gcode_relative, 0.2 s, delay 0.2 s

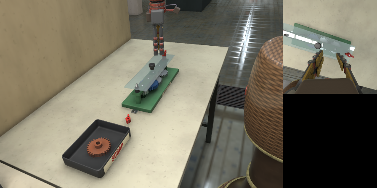R 605 -6 179, 0 -1 -100, 51 -86 1, 50. Base. Camera 83 808 571, 52 -65 -55, -81 -58 -8

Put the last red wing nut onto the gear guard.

G91 G1 X-5.2 Y33.0 Z0.3 A-0.3 B0.2 C8.7 S49.7
